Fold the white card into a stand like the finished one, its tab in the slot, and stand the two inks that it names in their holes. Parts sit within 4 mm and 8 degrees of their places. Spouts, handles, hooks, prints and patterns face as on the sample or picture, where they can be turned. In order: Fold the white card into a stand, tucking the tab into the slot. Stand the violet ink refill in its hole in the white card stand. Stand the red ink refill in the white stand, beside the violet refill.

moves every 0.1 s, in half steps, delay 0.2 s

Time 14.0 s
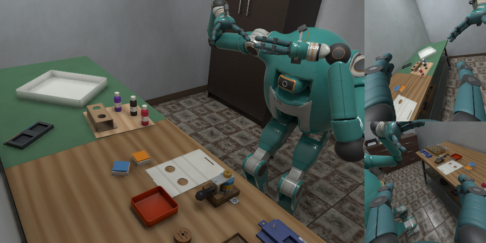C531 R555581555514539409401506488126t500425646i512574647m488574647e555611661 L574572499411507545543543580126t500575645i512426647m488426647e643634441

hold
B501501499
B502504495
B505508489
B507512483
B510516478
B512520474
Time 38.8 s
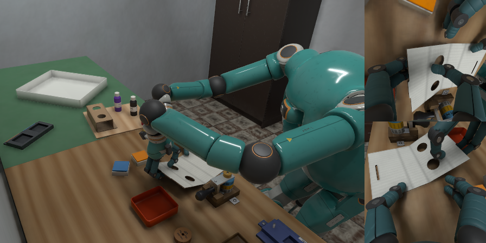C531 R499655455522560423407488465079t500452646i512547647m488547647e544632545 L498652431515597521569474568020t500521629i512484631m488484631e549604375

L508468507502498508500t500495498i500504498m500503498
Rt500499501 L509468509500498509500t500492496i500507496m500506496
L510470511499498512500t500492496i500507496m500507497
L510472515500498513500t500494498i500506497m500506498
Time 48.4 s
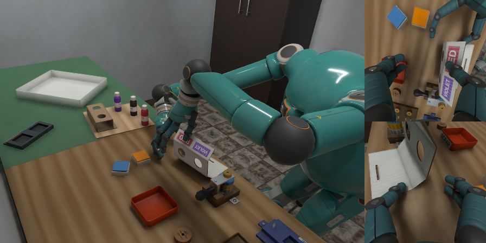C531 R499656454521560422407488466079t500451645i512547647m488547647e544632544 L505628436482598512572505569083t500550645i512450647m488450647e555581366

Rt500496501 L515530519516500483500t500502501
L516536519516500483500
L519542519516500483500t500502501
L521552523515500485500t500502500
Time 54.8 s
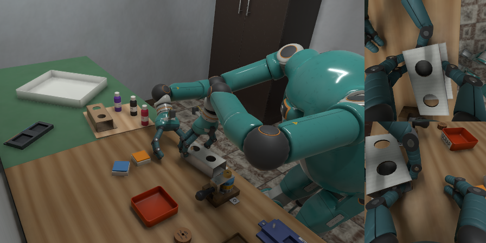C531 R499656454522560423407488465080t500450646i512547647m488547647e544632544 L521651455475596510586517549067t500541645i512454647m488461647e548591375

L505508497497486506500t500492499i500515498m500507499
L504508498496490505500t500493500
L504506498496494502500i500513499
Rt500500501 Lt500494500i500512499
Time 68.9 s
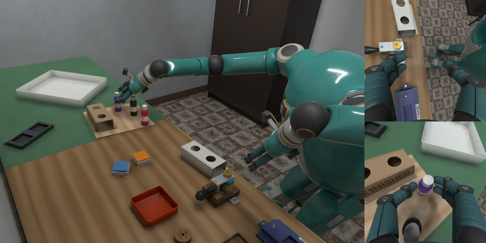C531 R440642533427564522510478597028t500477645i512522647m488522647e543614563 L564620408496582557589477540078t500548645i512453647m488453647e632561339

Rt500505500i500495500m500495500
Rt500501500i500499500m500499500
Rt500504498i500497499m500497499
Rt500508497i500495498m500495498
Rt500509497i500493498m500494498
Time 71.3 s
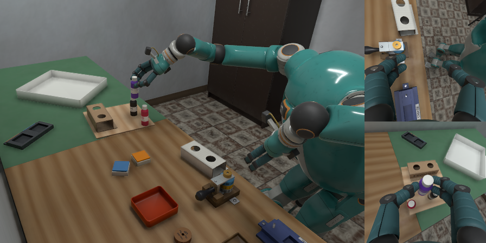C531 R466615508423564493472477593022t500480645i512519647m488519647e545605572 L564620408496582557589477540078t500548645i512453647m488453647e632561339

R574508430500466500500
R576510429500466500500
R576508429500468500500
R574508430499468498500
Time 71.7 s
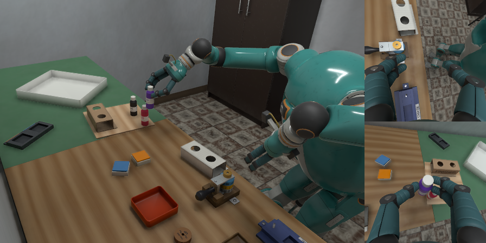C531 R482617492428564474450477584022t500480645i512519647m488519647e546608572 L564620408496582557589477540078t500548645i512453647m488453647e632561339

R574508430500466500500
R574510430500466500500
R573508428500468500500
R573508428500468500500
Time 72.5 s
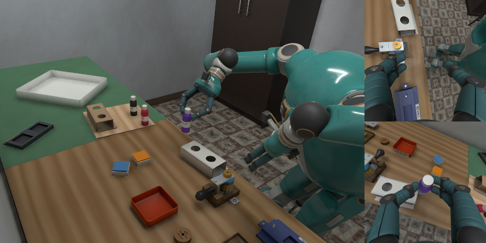C531 R517621458450564442415478548022t500480645i512519647m488519647e541613560 L564620408496582557589477540078t500548645i512453647m488453647e632561339

R567514434500468500500
R545526456500478500500
R521538480
R508526494499498498500
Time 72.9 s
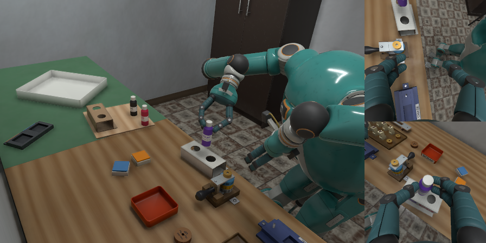C531 R530624444463564433407477530022t500480645i512519647m488519647e539616551 L564620408496582557589477540078t500548645i512453647m488453647e632561339

R502510499
hold
hold
R500500500
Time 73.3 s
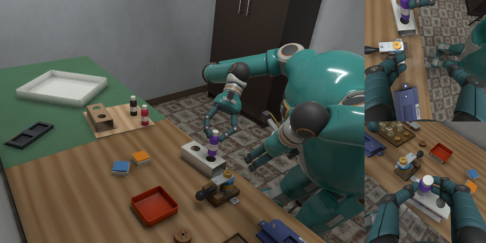C531 R532629443464564432407478528022t500480645i512519647m488519647e540619550 L564620408496582557589477540078t500548645i512453647m488453647e632561339

R499504498
R500508496
R499508494501500497500
R496508493
R497510495501500497500
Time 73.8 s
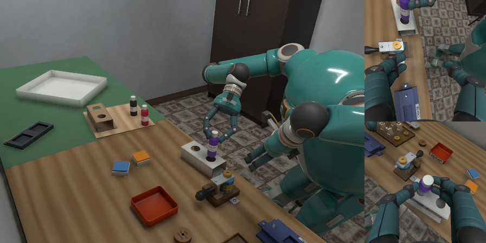C531 R532630442465564432407478528022t500480645i512519647m488519647e540619550 L564620408496582557589477540078t500548645i512453647m488453647e632561339

R499512498
R500510500
R500510500
R500508500
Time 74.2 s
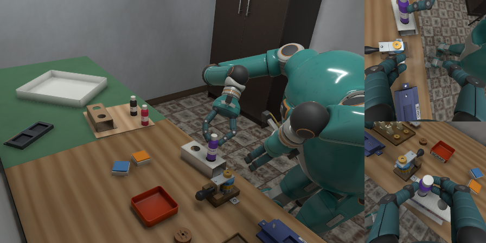C531 R531632442466565433406480528022t500480645i512519647m488519647e540620549 L564620408496582557589477540078t500548645i512453647m488453647e632561339

hold
hold
hold
R500512500
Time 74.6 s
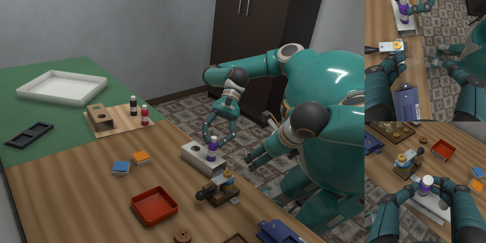C531 R531633442466565433406480528022t500480645i512519647m488519647e540621550 L564620408496582557589477540078t500548645i512453647m488453647e632561339

R501524502
R501532502
R501532502
R500530500
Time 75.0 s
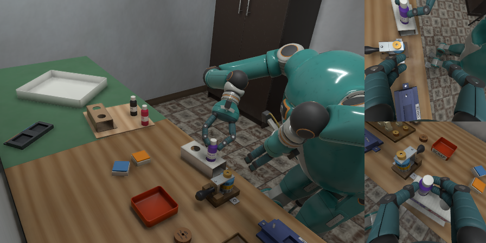C531 R531639442466566433406480528022t500480645i512519647m488519647e542624551 L564620408496582557589477540078t500548645i512453647m488453647e632561339

R502526499
R502516499
hold
hold
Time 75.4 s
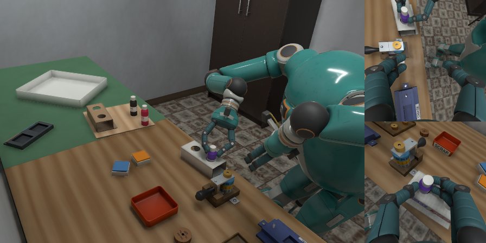C531 R532643442466566433406480528022t500480645i512519647m488519647e544627551 L564620408496582557589477540078t500548645i512453647m488453647e632561339

hold
Rt500504499i500497499m500496499
Rt500501500i500499500m500499500
Rt500499500i500502500m500502500
Rt500497500i500503500m500503500
Rt500496500i500504500m500504500
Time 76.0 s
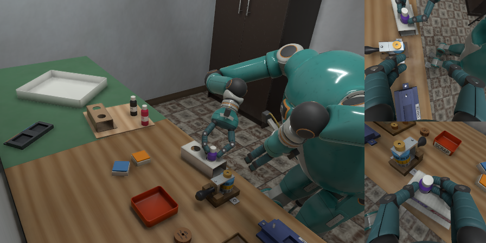C531 R532643442466566433406480528023t500479646i512519647m488519647e544627551 L564620408496582557589477540078t500548645i512453647m488453647e632561339

Ri500504500m500504500
hold
hold
hold
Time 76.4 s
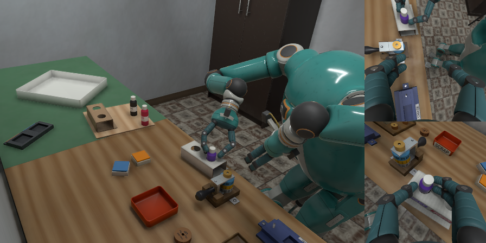C531 R532643442466566433406480528032t500475646i512524647m488524647e544627551 L564620408496582557589477540078t500548645i512453647m488453647e632561339

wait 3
Rt500506500i500494500m500494500
hold
Rt500506500m500494500
Ri500499500m500494500
Rt500502499i500498499m500499499
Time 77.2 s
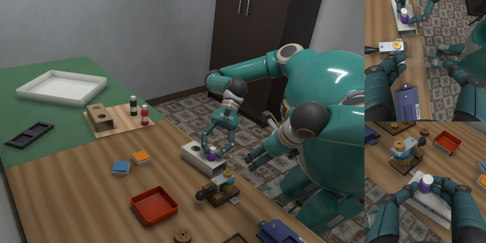C531 R532643442466566433406480528023t500480646i512521647m488519647e544627551 L564620408496582557589477540078t500548645i512453647m488453647e632561339

Rt500505498i500495499m500497499
Rt500509497i500493498m500495498
Rt500508497i500494498
hold
hold
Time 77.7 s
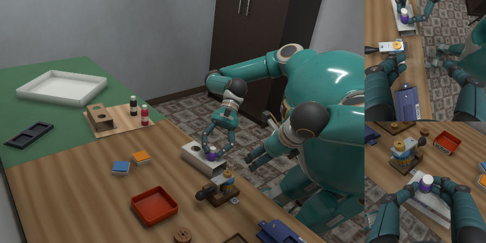C531 R532643442466566433406480528021t500481646i512520647m488519647e544627551 L564620408496582557589477540078t500548645i512453647m488453647e632561339

R500498500i500494498m500494498
R501496502
R502496504
R505498504t500508497
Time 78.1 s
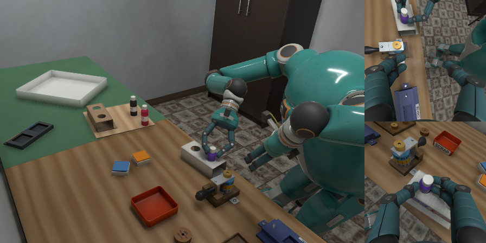C531 R532643442466566433406480528021t500481646i512519647m488519647e543627551 L564620408496582557589477540078t500548645i512453647m488453647e632561339

R504502503
hold
R500502500
hold
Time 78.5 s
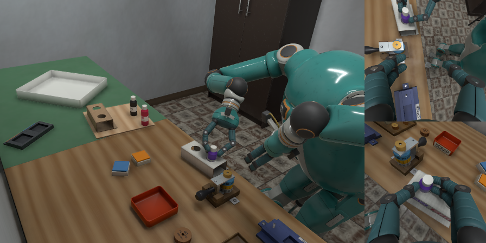C531 R532643442466566433406480528021t500481645i512519647m488519647e544627552 L564620408496582557589477540078t500548645i512453647m488453647e632561339

hold
hold
R500502500
R500504500
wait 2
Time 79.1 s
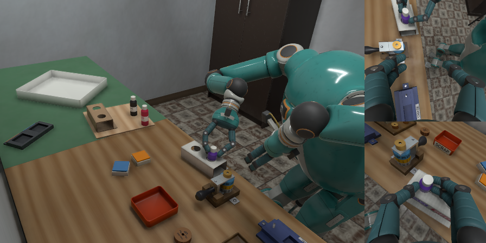C531 R532643442466565433406480528021t500481645i512520647m488519647e544627552 L564620408496582557589477540078t500548645i512453647m488453647e632561339

Rt500504499i500497499m500497499
Rt500499500i500499500m500499500
Rt500498500i500501500m500501500
Rt500497500i500503500m500503500
Rt500497500i500504500m500504500
Rt500496500i500504500m500504500
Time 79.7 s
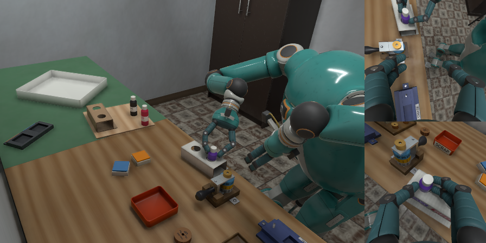C531 R532644443466566433406480528025t500479646i512521647m488520647e544627552 L564620408496582557589477540078t500548645i512453647m488453647e632561339

hold
Ri500501500
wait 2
Rt500505500i500494500m500495500
hold
Rt500505500i500494500m500495500
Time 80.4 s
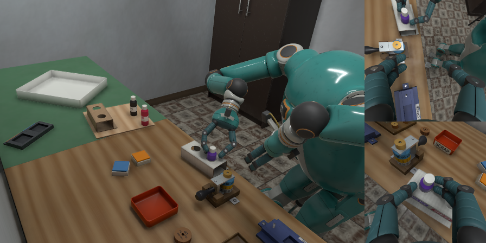C531 R532644442466566433406480528032t500475646i512525647m488524647e544627552 L564620408496582557589477540078t500548645i512453647m488453647e632561339

Rt500505500i500494500m500495500
Rt500501500i500499500m500495500
Rm500497500
Rt500505498i500495498m500498499
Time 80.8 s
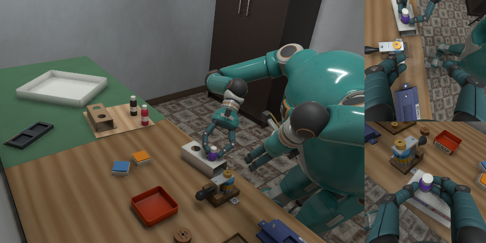C531 R532644442466566433406480528022t500480646i512520648m488518647e544627552 L564620408496582557589477540078t500548645i512453647m488453647e632561339

Rt500509497i500493498m500496498
hold
Rt500507498
hold
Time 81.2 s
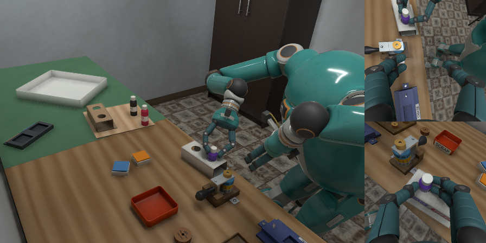C531 R532644442466566433406480528021t500480646i512519647m488517647e544627552 L564620408496582557589477540078t500548645i512453647m488453647e632561339

hold
R500496500
R500492500
R500492500501500497500
R501498502504500495500
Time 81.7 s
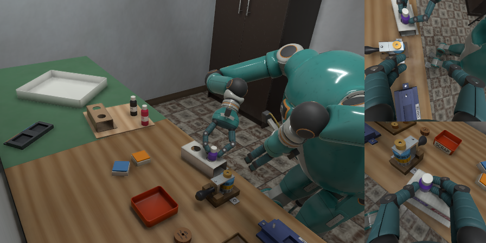C531 R532643442466566433406480528021t500480646i512519647m488517647e544627552 L564620408496582557589477540078t500548645i512453647m488453647e632561339

R501502502
R502506499
R500508500
R500506500
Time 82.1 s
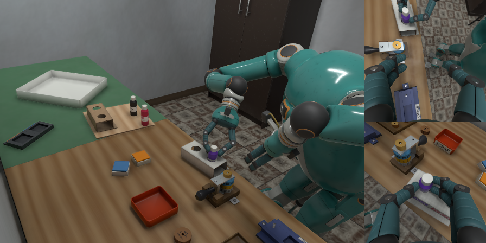C531 R532643443467568434406481528021t500480646i512519647m488517647e543626551 L564620408496582557589477540078t500548645i512453647m488453647e632561339

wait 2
Rt500503499i500497499m500498499
Rt500499500i500499500m500499500
Rt500498500i500501500m500501500
Rt500497500i500503500m500503500
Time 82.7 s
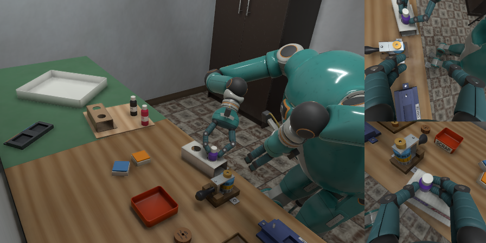C531 R532644443467567434406481528022t500480646i512519647m488518647e543627551 L564620408496582557589477540078t500548645i512453647m488453647e632561339

Rt500496500i500504500m500504500
Rt500494500i500506500m500507500
Rt500496500
hold
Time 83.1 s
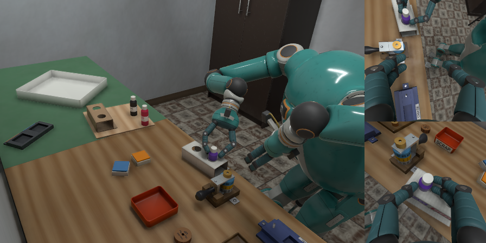C531 R533644443467568434406481528031t500475646i512524647m488522647e543627551 L564620408496582557589477540078t500548645i512453647m488453647e632561339

hold
Ri500500499
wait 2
R496478502t500494500i500506500m500506500
R493452508
R487428518
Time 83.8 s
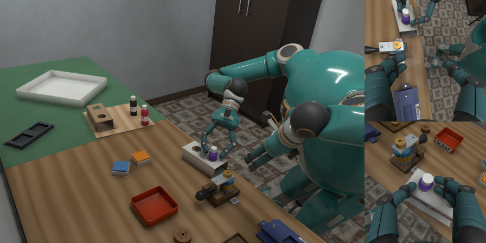C531 R532644443467568434406481528036t500473646i512526646m488526647e543626551 L564620408496582557589477540078t500548645i512453647m488453647e632561339

R477422530500504500500
R459442551499514503500
R444472570497524504500
R436492581496530505500
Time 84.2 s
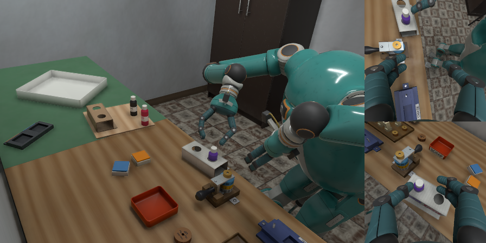C531 R528628448465567435407481530047t500467646i512531646m488531647e541616556 L564620408496582557589477540078t500548645i512453647m488453647e632561339

R434500581496530505500
R433502580497528504500
R433500580497528504500
R434500581497528506500
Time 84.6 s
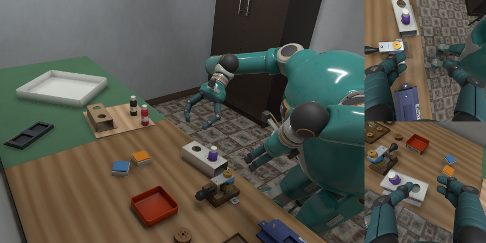C531 R512626467448564443417479552047t500467646i512532646m488532647e547615570 L564620408496582557589477540078t500548645i512453647m488453647e632561339

R434502581497528506500
R433502580497528504500
R433500580497528504500
R433500580496528505500
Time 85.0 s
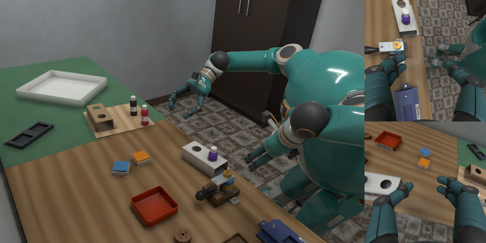C531 R500626483437561452429478566047t500467646i512532646m488532647e554614581 L564620408496582557589477540078t500548645i512453647m488453647e632561339

R433502580497528506500
R431504576498528505500
R430508565497526504500
R441518533499516503500
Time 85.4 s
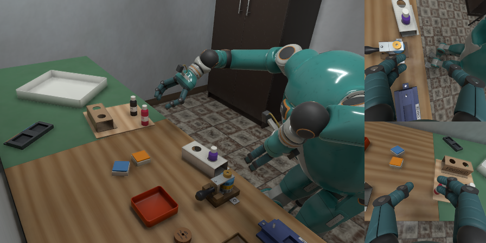C531 R483626503425557467447477581047t500467646i512532646m488532647e559614587 L564620408496582557589477540078t500548645i512453647m488453647e632561339

R454526503
R474518493
hold
hold
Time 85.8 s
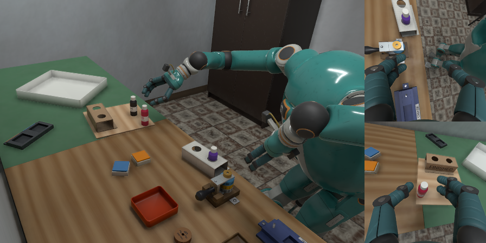C531 R473630508422556472453477585048t500467646i512532646m488532647e558616584 L564620408496582557589477540078t500548645i512453647m488453647e632561339

R502500499
R500504500t500505500i500496500m500496500
R496516497497500499500t500503499i500498500m500498499
R494528497t500507498i500495499m500495499
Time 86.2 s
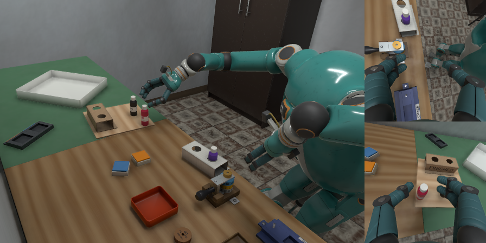C531 R473630507422556472453477585047t500467646i512532646m488532647e558616584 L564620408496582557589477540078t500548645i512453647m488453647e632561339

R495536496498502501500t500501500i500499500m500499500
R497538499t500503500i500498500m500497500
R499536498t500499501m500499501
R500532500t500502500i500498500m500498500
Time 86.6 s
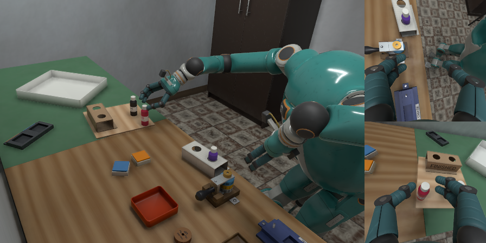C531 R472638507422556472453478586038t500472645i512528646m488528646e559620583 L564620408496582557589477540078t500548645i512453647m488453647e632561339

R500520500t500499500i500499500m500501500
Rt500499500
Rm500501500
hold
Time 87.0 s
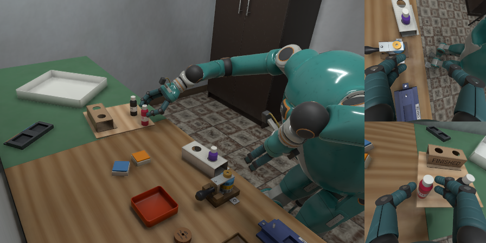C531 R472642507422555472453478586037t500473645i512527646m488527646e560623583 L564620408496582557589477540078t500548645i512453647m488453647e632561339

Rt500504500i500497500m500496500
Ri500496500m500495500
Rt500504500i500496500m500495500
Rt500504500i500496500m500495500
Rt500504500i500496500m500495500
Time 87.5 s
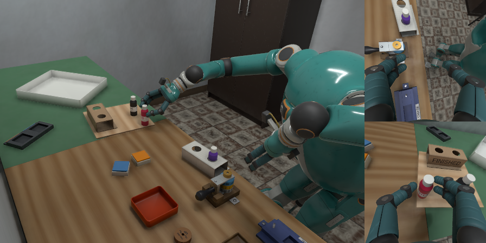C531 R472642507422556472453478586030t500476645i512523646m488523646e560623583 L564620408496582557589477540078t500548645i512453647m488453647e632561339

Rt500504500i500496500m500495500
Rt500502500i500496500m500495500
Rt500501500i500499500m500499500
Rt500505498i500498499m500497498
Rt500508497i500496498m500495498
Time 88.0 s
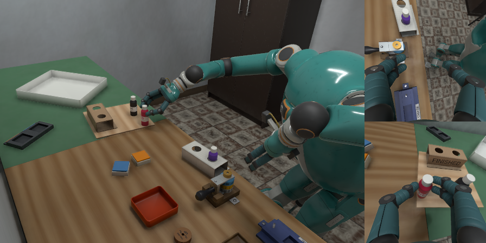C531 R472642507422555472453478586024t500478646i512520647m488519647e560623583 L564620408496582557589477540078t500548645i512453647m488453647e632561339

Rt500509497i500495498m500494498
Ri500495498m500493498
Ri500495499
hold
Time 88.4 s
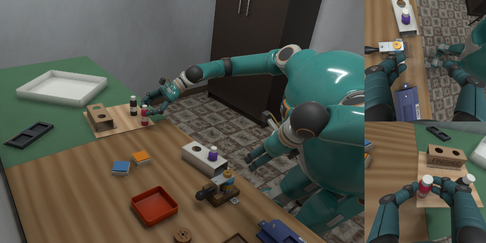C531 R472642507422556472453478586022t500480645i512519646m488519646e560623583 L564620408496582557589477540078t500548645i512453647m488453647e632561339

hold
R502478499
R504452495
R511428487500498500500
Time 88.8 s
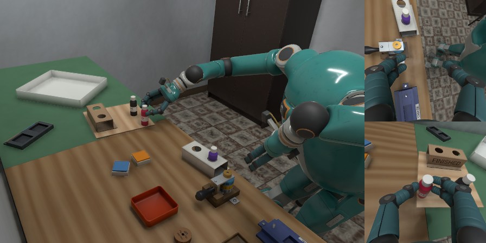C531 R472641507422556472453478586022t500480645i512519646m488519646e559622583 L564620408496582557589477540078t500548645i512453647m488453647e632561339

R524422476502494499500
R541440461502484499500
R556466446500474500500
R564486437498468501500
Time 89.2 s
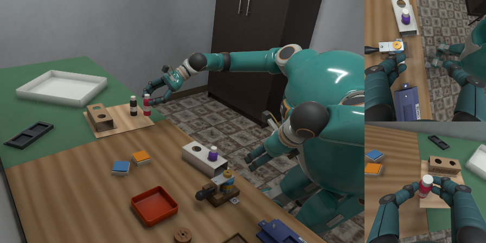C531 R479625500425556466446477581022t500480645i512519646m488519646e556615583 L564620408496582557589477540078t500548645i512453647m488453647e632561339

R568494431498466501500
R571498427500464500500
R571496427500464500500
R571498429500466500500
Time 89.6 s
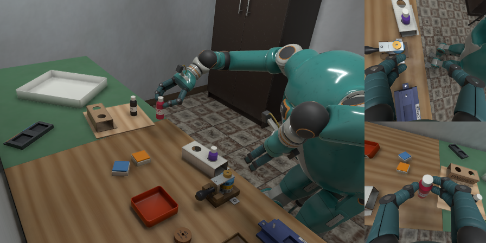C531 R492624486434555450430477568022t500480645i512519646m488519646e555615582 L564620408496582557589477540078t500548645i512453647m488453647e632561339

R571498427500466500500
R571498427500466500500
R571498427500466500500
R568498431500466500500
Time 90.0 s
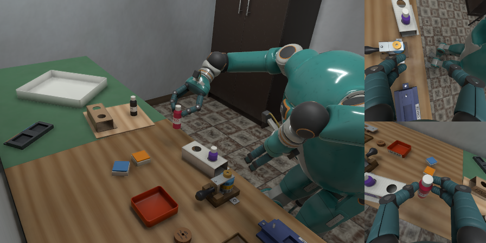C531 R507624470448556435415477548022t500480645i512519646m488519646e551616577 L564620408496582557589477540078t500548645i512453647m488453647e632561339

R563502436500468500500
R542518456500478500500
R520534478
R506526495
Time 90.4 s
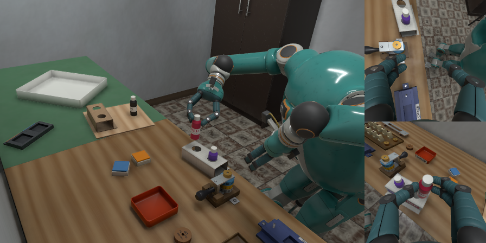C531 R521626456464556425407477528022t500480645i512519646m488519646e547618569 L564620408496582557589477540078t500548645i512453647m488453647e632561339

R502510499
hold
R498500501
hold
hold
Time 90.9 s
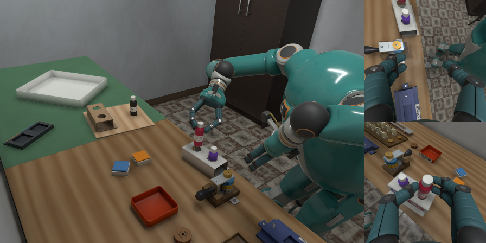C531 R521629456464556425407477528022t500480645i512519646m488519646e548621569 L564620408496582557589477540078t500548645i512453647m488453647e632561339

hold
R498500501
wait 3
R500502500
R499506498501500497500
R496508497502500495500
R495510496
